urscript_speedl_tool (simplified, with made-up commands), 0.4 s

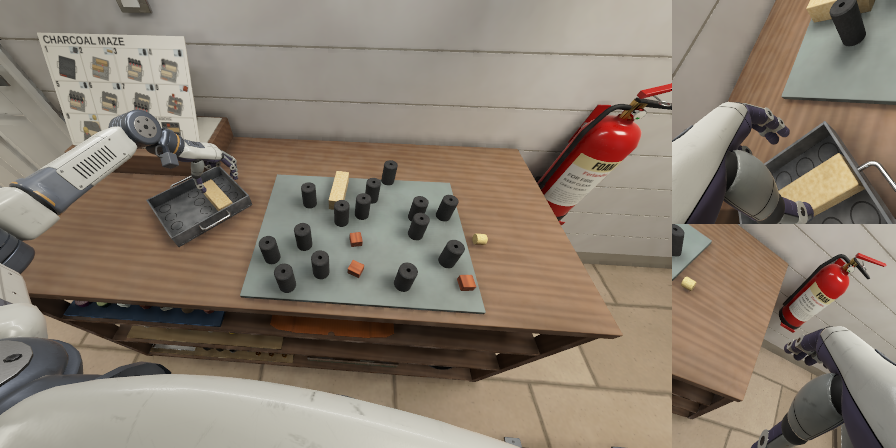R 569 337 122, 0 100 0, 21 0 98, 96, tips 15 -12 123, 21 106 124, 4 106 125, -13 107 122, -28 104 102. L -327 509 549, -1 100 1, -75 0 -66, 75, tips 15 -2 124, 24 -92 126, 7 -91 125, -10 -40 62, -21 -39 56. Base. Head 12 52. Camera 600, 0 79 62, 100 0 0

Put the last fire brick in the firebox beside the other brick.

right: speedl(in_tool([0.000, 0.000, 0.000, 0.00, 0.00, 0.00]), a=5)
right: rq_move(0)
right: set_thumb([0.000, 0.000, 0.000])
right: set_index([0.000, 0.000, 0.000])
right: set_middle([0.000, 0.000, 0.000])
right: set_ring([0.000, 0.000, 0.000])
right: set_little([0.000, 0.000, 0.000])
left: speedl(in_tool([0.130, -0.179, -0.037, 0.00, 0.00, 0.63]), a=5)
left: rq_move(57)
left: set_thumb([0.000, 0.000, 0.000])
left: set_index([0.000, 0.000, 0.000])
left: set_middle([0.000, 0.000, 0.000])
left: set_ring([0.001, 0.001, 0.007])
left: set_little([-0.001, -0.001, 0.008])
set_base([0.000, 0.000, 0.000])
set_head([0.00, 0.00])
